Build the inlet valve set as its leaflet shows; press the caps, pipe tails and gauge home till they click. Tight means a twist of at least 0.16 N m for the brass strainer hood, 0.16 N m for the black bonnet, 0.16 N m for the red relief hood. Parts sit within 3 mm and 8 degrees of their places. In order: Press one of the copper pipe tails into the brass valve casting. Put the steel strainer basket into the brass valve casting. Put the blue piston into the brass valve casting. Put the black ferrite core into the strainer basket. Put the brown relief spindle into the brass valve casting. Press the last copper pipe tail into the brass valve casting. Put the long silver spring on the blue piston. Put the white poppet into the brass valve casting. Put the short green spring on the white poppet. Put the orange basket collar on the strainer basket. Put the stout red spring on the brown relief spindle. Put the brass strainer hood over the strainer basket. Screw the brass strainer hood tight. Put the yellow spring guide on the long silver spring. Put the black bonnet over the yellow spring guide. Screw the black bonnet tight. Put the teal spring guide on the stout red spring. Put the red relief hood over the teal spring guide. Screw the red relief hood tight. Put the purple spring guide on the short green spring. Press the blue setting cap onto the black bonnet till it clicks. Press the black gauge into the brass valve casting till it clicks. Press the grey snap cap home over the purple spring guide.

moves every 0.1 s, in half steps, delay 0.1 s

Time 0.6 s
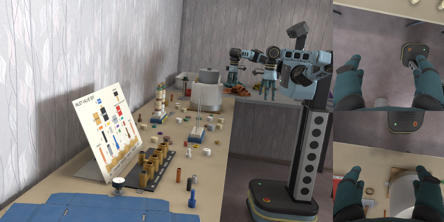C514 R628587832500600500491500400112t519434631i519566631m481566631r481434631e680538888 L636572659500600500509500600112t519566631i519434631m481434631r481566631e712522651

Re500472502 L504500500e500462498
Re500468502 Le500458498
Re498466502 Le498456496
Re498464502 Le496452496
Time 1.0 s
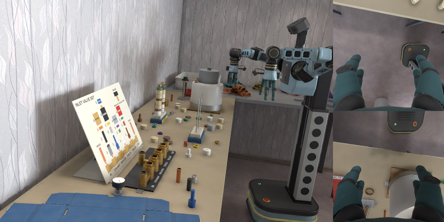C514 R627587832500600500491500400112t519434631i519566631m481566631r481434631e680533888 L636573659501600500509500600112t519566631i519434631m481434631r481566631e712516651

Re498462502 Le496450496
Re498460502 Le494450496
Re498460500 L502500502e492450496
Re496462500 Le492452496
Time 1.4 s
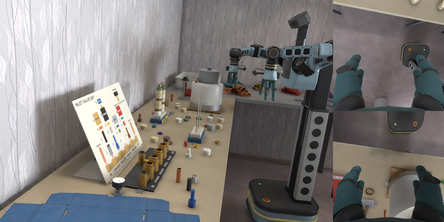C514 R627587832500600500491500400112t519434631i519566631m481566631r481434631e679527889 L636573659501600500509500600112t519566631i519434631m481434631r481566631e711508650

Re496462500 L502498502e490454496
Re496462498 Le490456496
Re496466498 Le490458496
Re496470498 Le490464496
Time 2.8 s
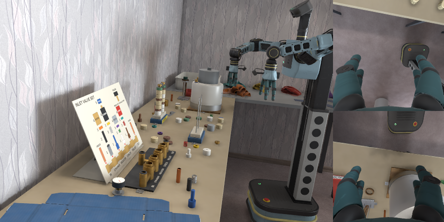C514 R627587832500600500491500400112t519434631i519566631m481566631r481434631e678518888 L636572659500600500509500600112t519566631i519434631m481434631r481566631e709496649

L500512502506500502500e506534488
L496518506510500502500e506550484
R504500500 L492526512512504502500e496560484
L484532520514508502500e488570484
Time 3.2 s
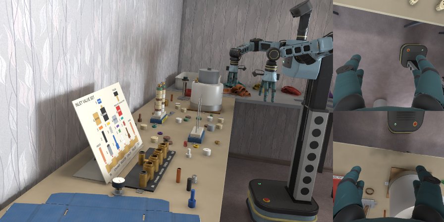C514 R628587832500600500491500400112t519434631i519566631m481566631r481434631e678517888 L635575660500600505509495600112t519566631i519434631m481434631r481566631e710502647

L476534530516512502500e480580484
L466532542514518502500e462580488
L456526550510524502500e448572492
L448518556504528500500e434560500
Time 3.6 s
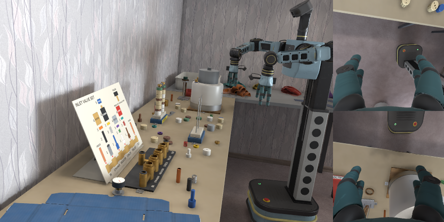C514 R628587832500600500491500400112t519434631i519566631m481566631r481434631e678517888 L631581665500599513517488598112t519566631i519434631m481434631r481566631e705514645

L442506554498530502500
L442496550492532502500
L444484540488530502500e430518510
L450478530484528504500e434510512
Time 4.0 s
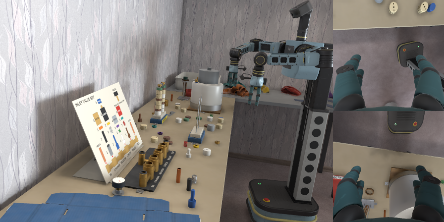C514 R628587832500600500491500400112t519434631i519566631m481566631r481434631e678518888 L621581672501599510533490594112t519566631i519434631m481434631r481566631e694520646

L458474520482522504500
L468476512484518504500
L478480506488512502500
L486486504
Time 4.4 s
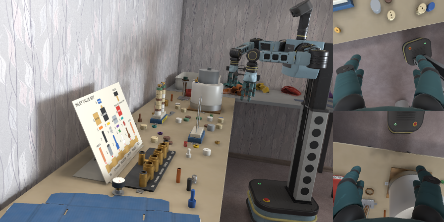C514 R628587832500600500491500400112t519434631i519566631m481566631r481434631e678517888 L615578675501600502543498590112t519566631i519434631m481434631r481566631e687521648

L494492502496504502500
hold
hold
hold
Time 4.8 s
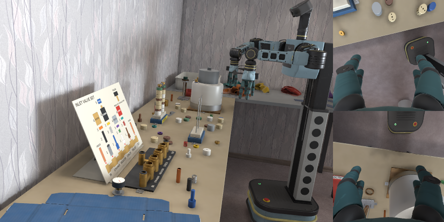C514 R628587832500600500491500400112t519434631i519566631m481566631r481434631e678517888 L614577675500600500545500589112t519566631i519434631m481434631r481566631e686521648

hold
hold
L504498502
hold
hold
L504498502
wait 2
Rt500507500i500493500m500493500r500507500
Rt500512500i500488500m500488500r500512500
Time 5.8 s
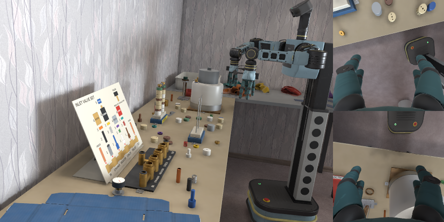C514 R628587832500600500491500400112t519435631i519565631m481565631r481435631e678517888 L614577675500600500545500589112t519566631i519434631m481434631r481566631e686521648

Rt500511500
Rt500511499i500489499m500489499r500511499
Rt500511500i500489500m500489500r500511500
Rt500511500i500489500m500489500r500511500
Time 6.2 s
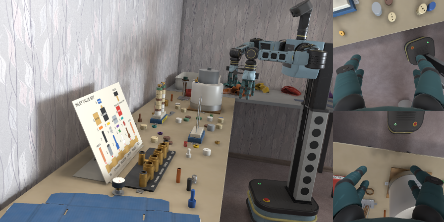C514 R628587832500600500491500400084t519451631i519551631m481551631r481449631e678517888 L614577675500600500545500589112t519566631i519434631m481434631r481566631e686521648

Rt500512500i500488500m500488500r500512500
Rt500512500i500489500m500489500r500511500
Rt500512500i500489500m500489500r500511500
Rt500512500i500488500m500488500r500512500
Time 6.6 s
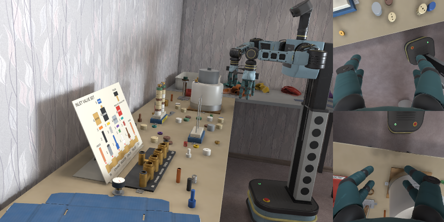C514 R628587832500600500491500400057t519465631i519538631m481538631r481462631e678517888 L614577675500600500545500589112t519566631i519434631m481434631r481566631e686521648

Rt500505500i500488500m500488500r500512500
R504498502t500505500i500495500m500495500r500505500
Rt500503500i500495500m500495500r500505500
Rt500510498i500488497m500488497r500512497
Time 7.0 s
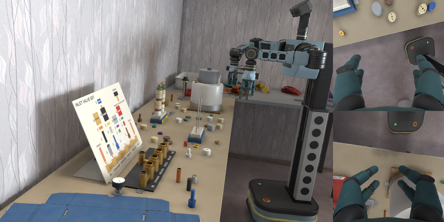C514 R628587832500600500491500400040t519472631i519529631m481529631r481471631e678517888 L614577675500600500545500589112t519566631i519434631m481434631r481566631e686521648

Rt500501499i500498499m500498499r500502499
Rt500499500i500499500m500499500r500501500
Ri500503501m500503501r500497501
hold
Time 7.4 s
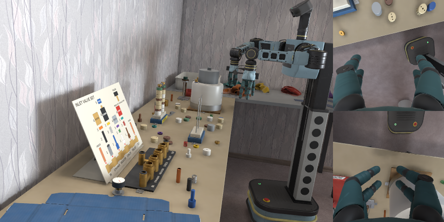C514 R628587832500600500491500400035t519474631i519525631m481525631r481475631e678517888 L614577675500600500545500589112t519566631i519434631m481434631r481566631e686521648

B500499495
B500495481
B499490463
B498487451
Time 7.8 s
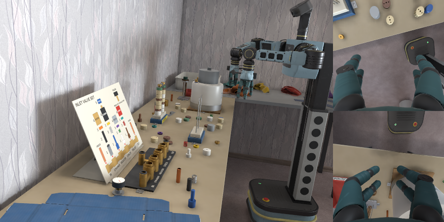C514 R631587839500600501486501401036t519474631i519526631m481526631r481474631e685517893 L609577682500600501550500587112t519566631i519434631m481434631r481566631e680521652

B498487451
B499490463
B500495482
B504499493
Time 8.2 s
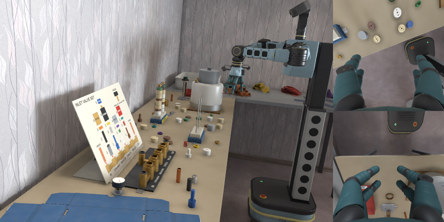C514 R641587856500600499475499403036t519474631i519526631m481526631r481474631e700517901 L602576702500600499559501581112t519566631i519434631m481434631r481566631e668521663

B511500491
L498502496 B521500482
B529500473
B537499465
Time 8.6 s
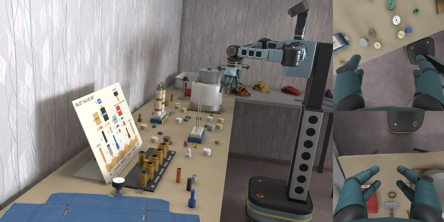C514 R637587860500600500470500404036t519474631i519526631m481526631r481474631e698517904 L591577708500600500563500578112t519566631i519434631m481434631r481566631e655521668

B543498459
B548498454
B552498451
B554497448
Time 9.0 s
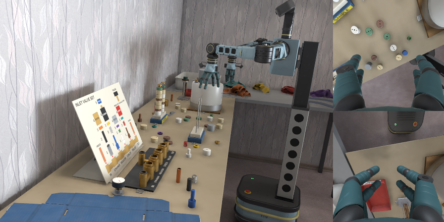C514 R630587878500600500458500409036t519474631i519526631m481526631r481474631e696517914 L564577734500600500573500569112t519566631i519434631m481434631r481566631e622521685

B555497447
B555497447
B554498449
B550498453
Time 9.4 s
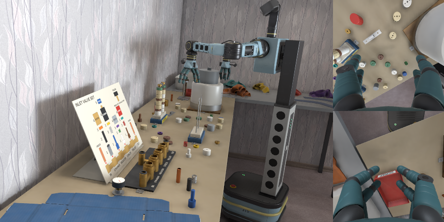C514 R624587901500600500444500417036t519474631i519526631m481526631r481474631e696517925 L537577769500600500582500557112t519566631i519434631m481434631r481566631e587521711

B545498457
B539498463
B532499469
B524500477
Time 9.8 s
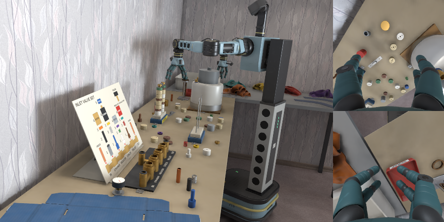C514 R623587917500600500435500424036t519474631i519526631m481526631r481474631e697517933 L521577796500600500588500547112t519566631i519434631m481434631r481566631e564521732

B515500485
B507500494
hold
hold
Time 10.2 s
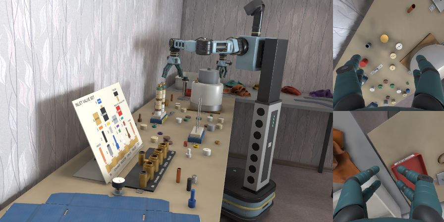C514 R623587921500600500433500426036t519474631i519526631m481526631r481474631e697517935 L518577803500600500590500545112t519566631i519434631m481434631r481566631e559521738

hold
hold
hold
hold
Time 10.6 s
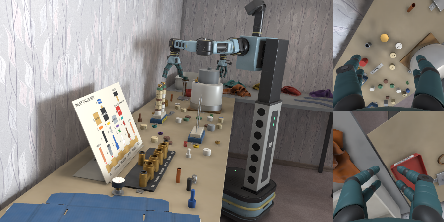C514 R623587921500600500433500426036t519474631i519526631m481526631r481474631e697517935 L517577803500600500590500545112t519566631i519434631m481434631r481566631e559521738

hold
hold
L506512522t500489500i500511500m500511500r500489500
L510530548t500488500i500512500m500512500r500488500
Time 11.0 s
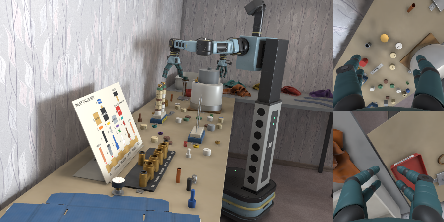C514 R623587921500600500433500426036t519474631i519526631m481526631r481474631e697517935 L518577803500600500589500545112t519564631i519436631m481436631r481564631e559521738

L516554584t500489500i500512500m500512500r500489500
L519570612t500489500i500511500m500511500r500489500
L523582630t500489500i500511500m500511500r500489500
L525586636t500489500i500511500m500511500r500489500
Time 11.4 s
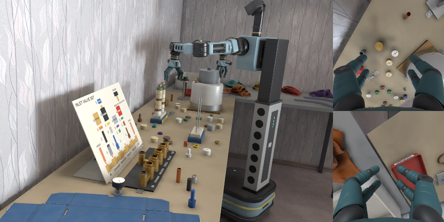C514 R623587921500600500433500426036t519474631i519526631m481526631r481474631e697517935 L520587818500600500589500545082t519548631i519450631m481450631r481550632e553527749

L525588634t500489500i500511500m500511500r500489500
L525588626t500489500i500511500m500511500r500489500
L521578600t500489500i500511500m500511500r500489500
L516564574t500488500i500511500m500511500r500489500
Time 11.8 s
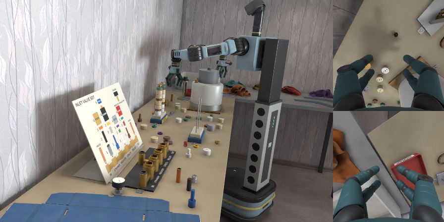C514 R623587921500600500433500426036t519474631i519526631m481526631r481474631e697517935 L523600838501600499590500545056t519535631i519463632m481463632r481538632e549535767

L510548542t500488500i500512500m500512500r500488500
L506534522t500494500i500512500m500512500r500488500
L504520508t500494499i500506499m500506499r500494499
L502510502i500506499m500506499r500494499
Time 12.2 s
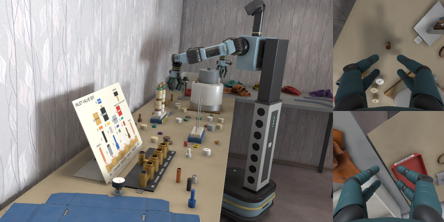C514 R623587921500600500433500426036t519474631i519526631m481526631r481474631e697517935 L524607843500600500589500545034t519525631i519475632m481475632r481526632e549538772

Lt500495498i500506498m500506498r500494498
Lt500488496i500519494m500519494r500481494
Lt500496499i500507498m500507498r500493498
Lt500489497i500517494m500517494r500483494
